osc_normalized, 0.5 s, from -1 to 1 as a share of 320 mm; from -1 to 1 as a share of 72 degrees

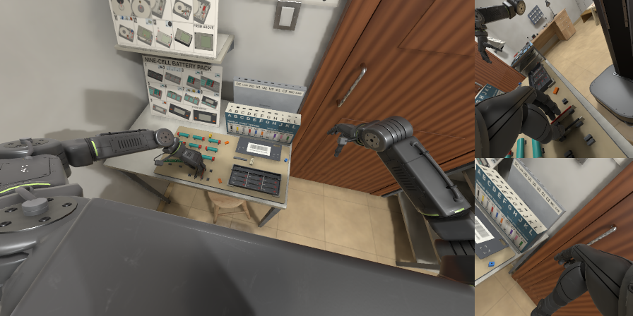R 526 -262 215, 0 0 -100, 99 14 0, 81, tips 13 -10 103, 18 89 104, 3 89 105, -11 90 102, -24 88 86. L 385 258 59, 0 -1 -100, 3 100 -1, 16, tips 12 -25 104, 20 -54 105, 5 -54 105, -8 -34 56, -18 -33 50. Base. Head 12 60. Camera 118 15 696, 49 10 -87, 21 -98 0

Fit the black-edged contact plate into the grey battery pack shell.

[0.000, 0.000, 0.000, 0.000, 0.000, 0.000, -1.00, 0.000, 0.000, 0.000, 0.000, 0.000, 0.000, 0.000, 0.000, 0.000, 0.000, 0.000, 0.000, 0.000, 0.000, 0.000, 0.000, 0.002, -0.028, 0.004, 0.001, 0.000, 0.69, 0.000, -0.007, 0.000, 0.000, 0.010, 0.000, 0.001, 0.008, 0.000, 0.000, 0.000, 0.000, 0.000, 0.000, 0.000, 0.000, 0.000, 0.000, 0.000, 0.000]
